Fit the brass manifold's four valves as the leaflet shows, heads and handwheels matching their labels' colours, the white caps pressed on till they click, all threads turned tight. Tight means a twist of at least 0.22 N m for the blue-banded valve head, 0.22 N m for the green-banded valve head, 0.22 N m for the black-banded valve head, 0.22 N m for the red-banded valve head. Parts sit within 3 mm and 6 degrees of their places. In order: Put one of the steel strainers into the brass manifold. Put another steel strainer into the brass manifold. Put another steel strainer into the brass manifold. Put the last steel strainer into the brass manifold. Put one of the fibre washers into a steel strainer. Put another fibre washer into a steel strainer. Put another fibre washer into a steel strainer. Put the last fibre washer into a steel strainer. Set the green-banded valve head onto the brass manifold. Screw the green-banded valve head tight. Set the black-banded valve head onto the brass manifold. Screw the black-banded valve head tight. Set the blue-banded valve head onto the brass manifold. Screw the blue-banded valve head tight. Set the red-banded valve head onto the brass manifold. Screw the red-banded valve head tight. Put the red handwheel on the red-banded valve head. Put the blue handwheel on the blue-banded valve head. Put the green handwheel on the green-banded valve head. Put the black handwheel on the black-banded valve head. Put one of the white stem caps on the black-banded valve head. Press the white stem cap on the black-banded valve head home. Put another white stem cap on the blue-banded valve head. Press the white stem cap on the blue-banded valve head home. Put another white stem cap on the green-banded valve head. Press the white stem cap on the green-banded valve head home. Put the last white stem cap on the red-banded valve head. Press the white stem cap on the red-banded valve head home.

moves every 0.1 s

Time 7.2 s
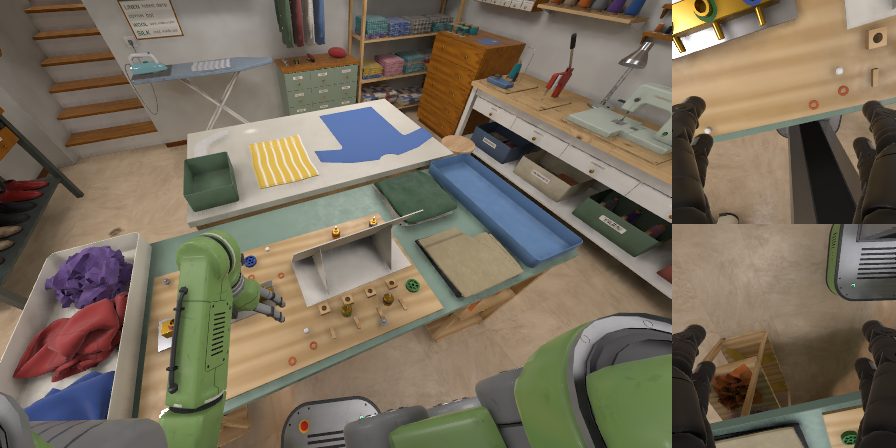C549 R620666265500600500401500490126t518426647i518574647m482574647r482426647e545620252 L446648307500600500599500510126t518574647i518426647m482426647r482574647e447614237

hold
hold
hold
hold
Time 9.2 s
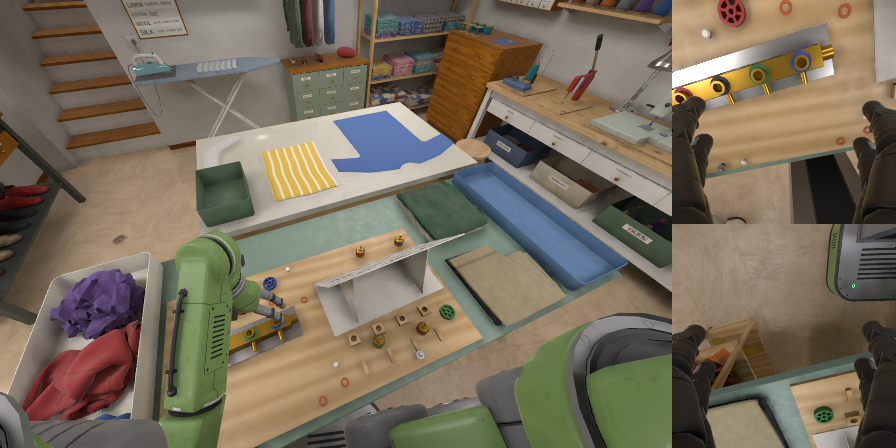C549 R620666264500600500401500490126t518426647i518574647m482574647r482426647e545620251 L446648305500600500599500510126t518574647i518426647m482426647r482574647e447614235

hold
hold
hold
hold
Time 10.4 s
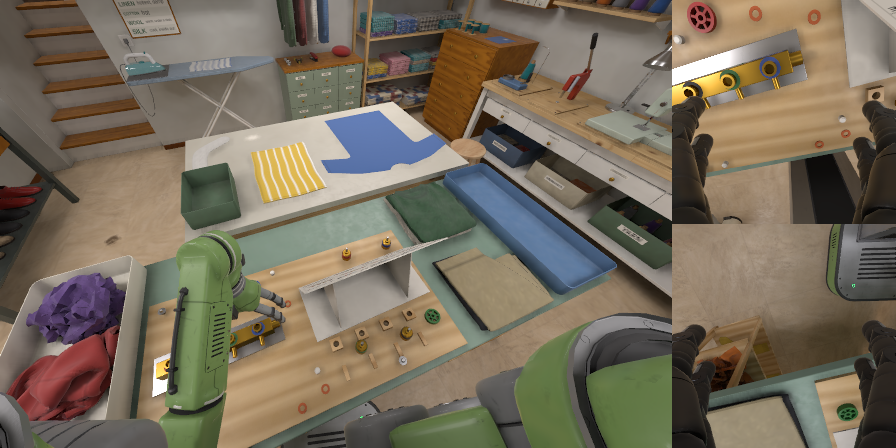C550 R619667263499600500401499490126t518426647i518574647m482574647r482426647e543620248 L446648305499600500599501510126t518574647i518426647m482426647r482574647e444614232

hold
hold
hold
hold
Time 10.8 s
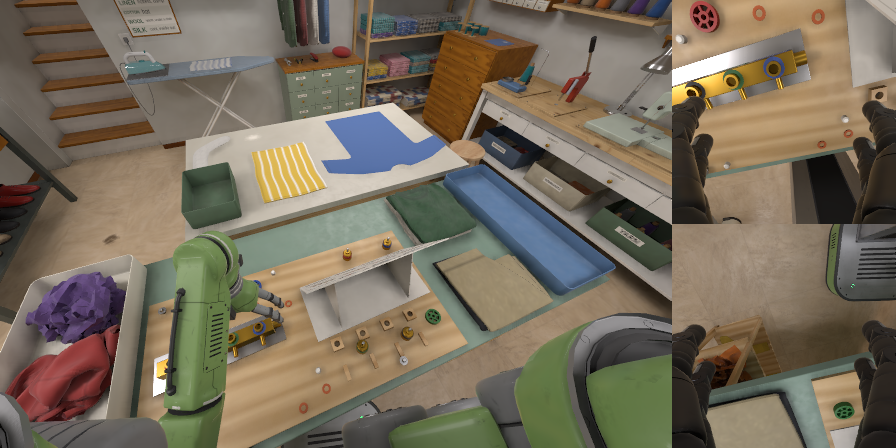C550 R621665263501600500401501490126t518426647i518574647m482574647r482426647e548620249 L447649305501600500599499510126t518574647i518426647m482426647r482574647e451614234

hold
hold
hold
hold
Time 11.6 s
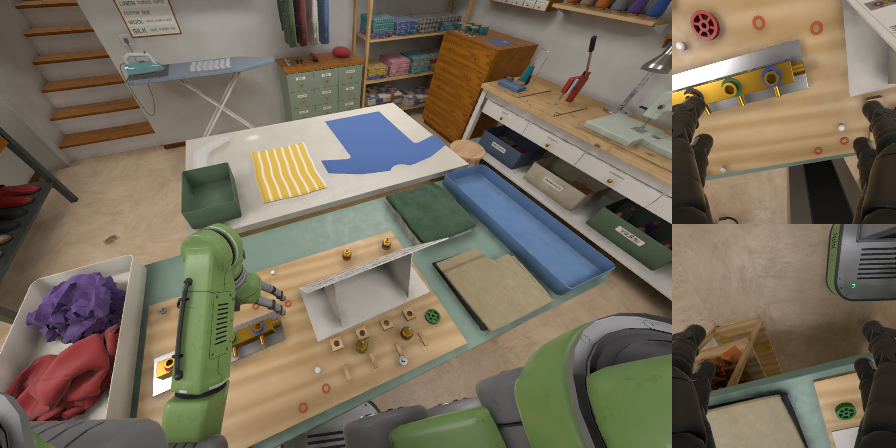C550 R621665263500600500401500490126t518426647i518574647m482574647r482426647e547620249 L446649311500600500599500515126t518574647i518426647m482426647r482574647e449615238

L498504541500487500500
L496505546500486500500
L495504547501485500500e498501544
L495504545502485499500e498498540
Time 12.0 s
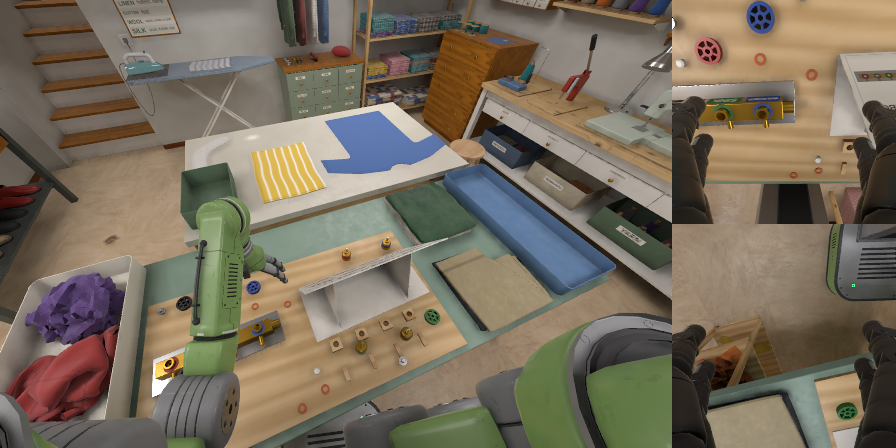C550 R620666263500600500401500490126t518426647i518574647m482574647r482426647e546620248 L444652330500600498593501536126t518574647i518426647m482426647r482574647e447615256

L495504541502486499500e498496537
L496503533502491500500e498495528
L498501523502496500500e499496519
L499500511e499499508
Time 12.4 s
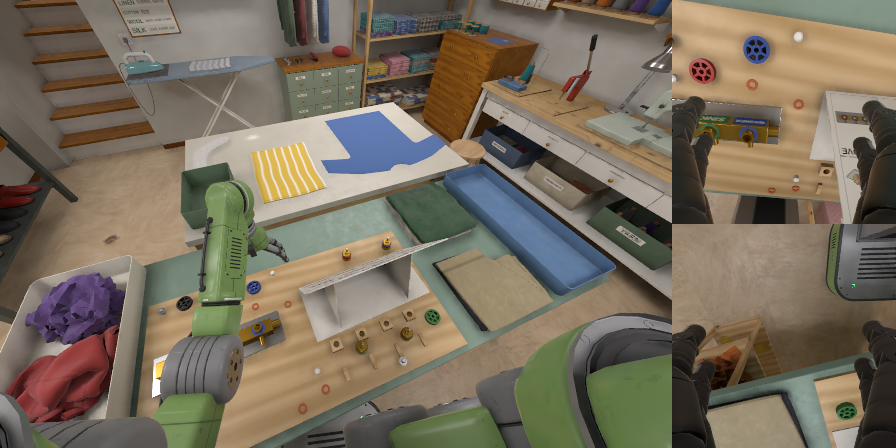C550 R620666263500600500401500490126t518426647i518574647m482574647r482426647e547620248 L443653343501600499589500546126t518574647i518426647m482426647r482574647e447612270

hold
hold
hold
hold
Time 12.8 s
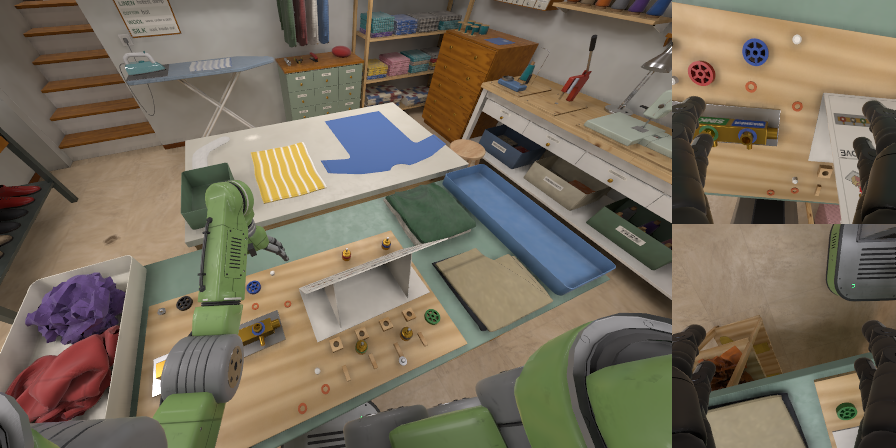C550 R620666263500600500401500490126t518426647i518574647m482574647r482426647e547620249 L443653344501600500589499546126t518574647i518426647m482426647r482574647e447613270

hold
B498496500
B492485500
B484472500
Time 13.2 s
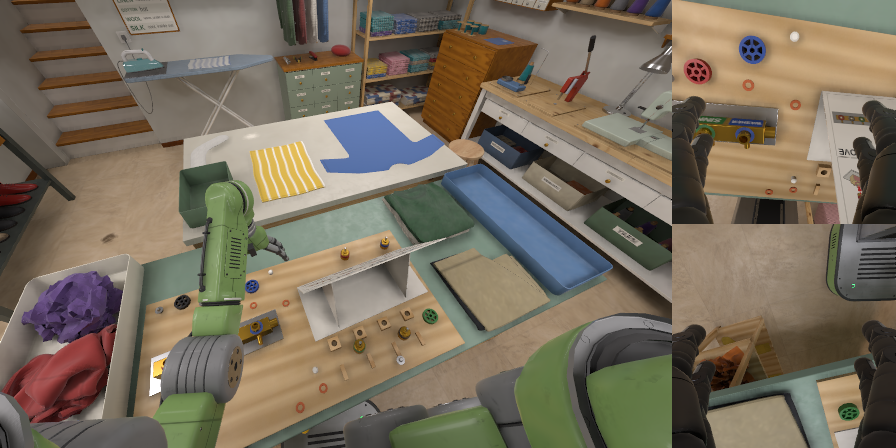C550 R622665262501600499401501490126t518426647i518574647m482574647r482426647e548620248 L444654343502600500589499546126t518574647i518426647m482426647r482574647e448613269

B480464500
B481466500
B486475500
hold
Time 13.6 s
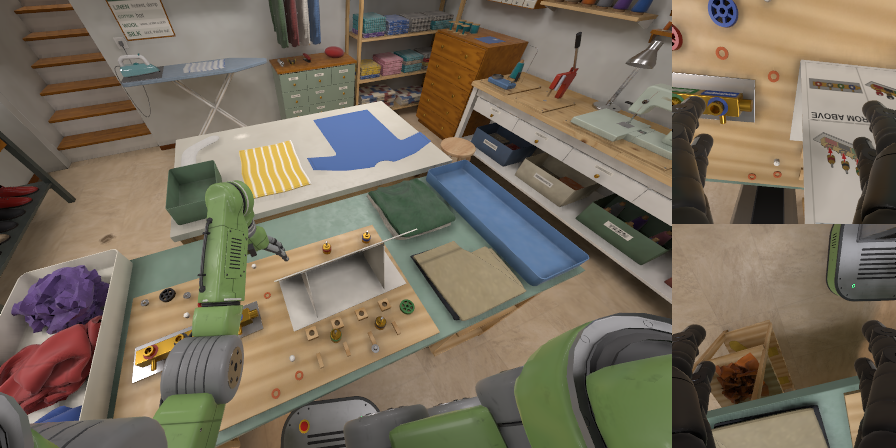C549 R618667264499600500401499490126t518426647i518574647m482574647r482426647e541620251 L441652345499600501589500546126t518574647i518426647m482426647r482574647e441613272

hold
hold
hold
hold
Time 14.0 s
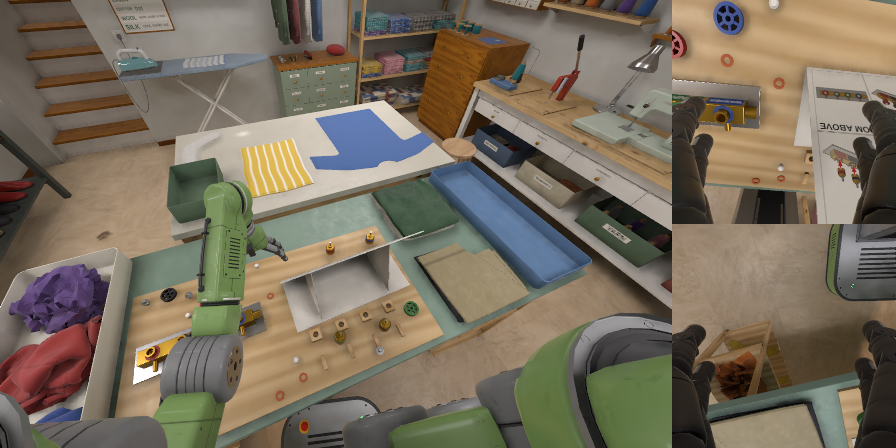C550 R621665262501600499401501490126t518426647i518574647m482574647r482426647e549620247 L444654343502600500589499546126t518574647i518426647m482426647r482574647e450613269

hold
hold
hold
hold
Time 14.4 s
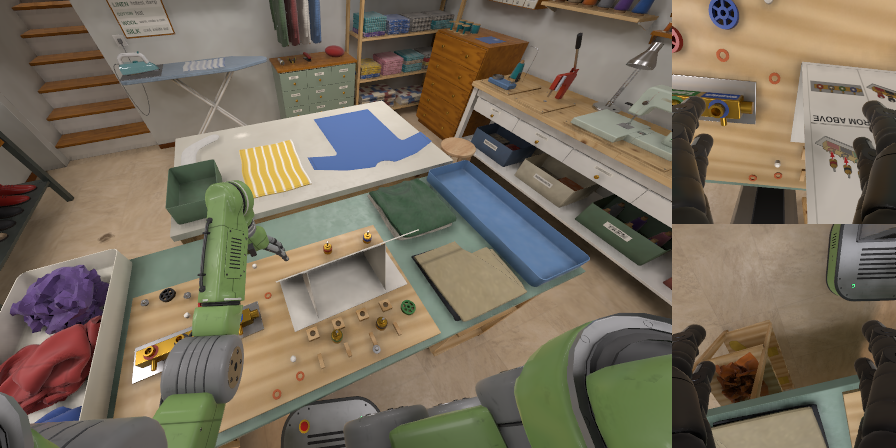C550 R620666263500600500401500490126t518426647i518574647m482574647r482426647e545620249 L442653344500600500589500546126t518574647i518426647m482426647r482574647e445613271

hold
L503496506500498500500
L514489512500496500500
Re500501500 L525482519500492500500e507483520
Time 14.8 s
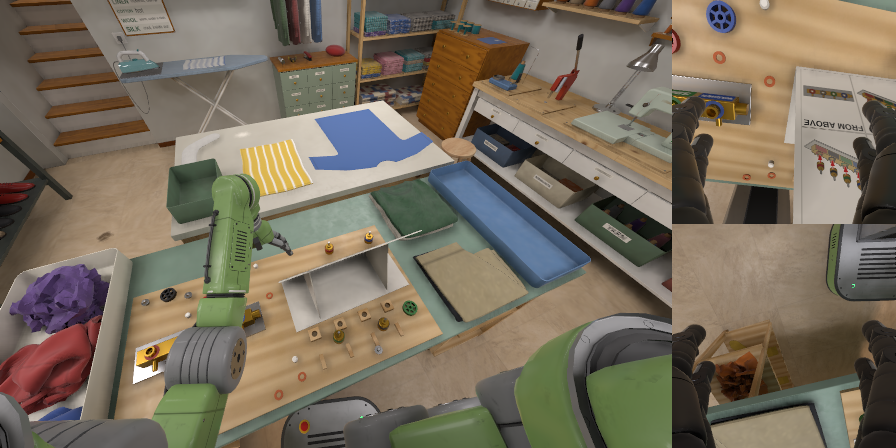C550 R621666263500600500401500490126t518426647i518574647m482574647r482426647e547620248 L448651348501600500587500550126t518574647i518426647m482426647r482574647e448611273

L531478524500487500500
L533476528501485500500
L533476528501484500500
L531476528500484500500
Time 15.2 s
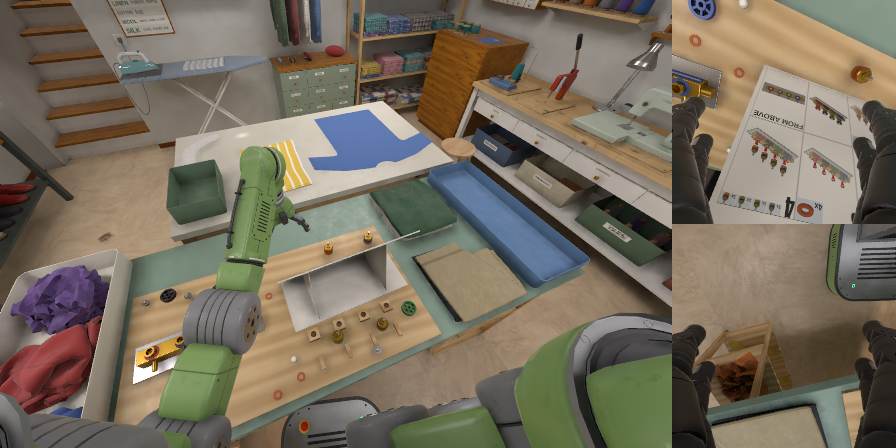C550 R620667263500600500401500490126t518426647i518574647m482574647r482426647e546621248 L461641360500600499573501568126t518574647i518426647m482426647r482574647e452603286

L531476528501485499500
L531476527501485499500
L530477525501486500500
L524481520501491500500
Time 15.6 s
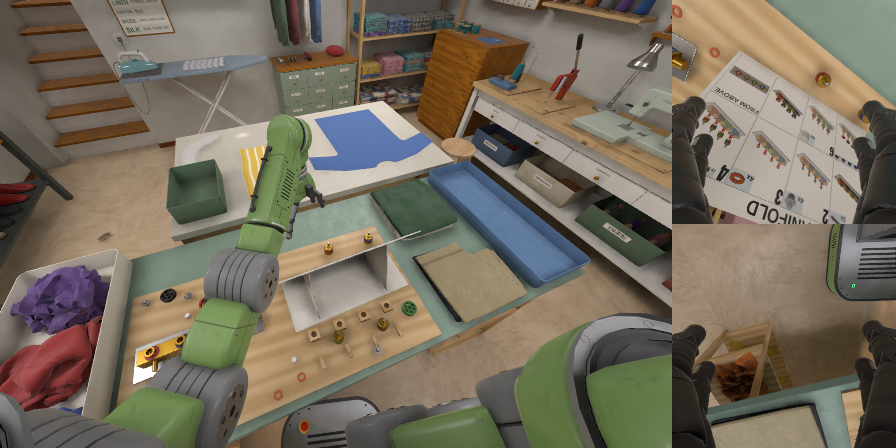C550 R620667263500600500401500490126t518426647i518574647m482574647r482426647e546621248 L475632372500600499557501582126t518574647i518426647m482426647r482574647e460594299

L517487514501496499500
L507493506
L500497501
hold
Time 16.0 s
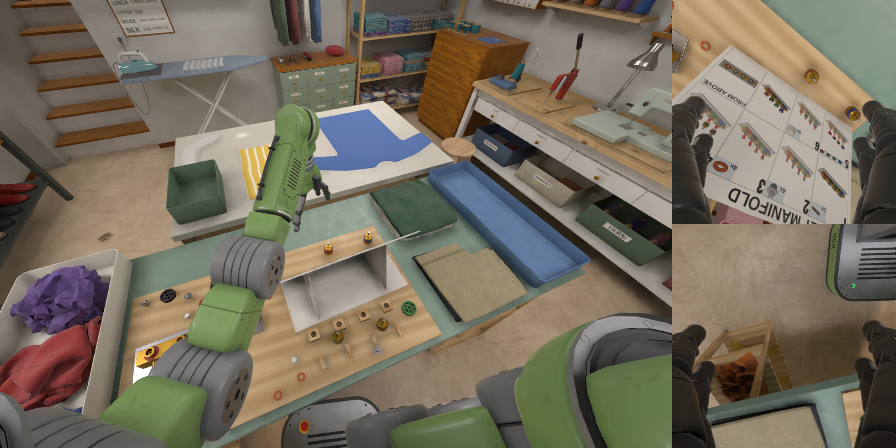C550 R620667263500600500401500490126t518426647i518574647m482574647r482426647e546621248 L478629375500600499555500583126t518574647i518426647m482426647r482574647e462590303

L498499498501500500500
hold
hold
L500500499
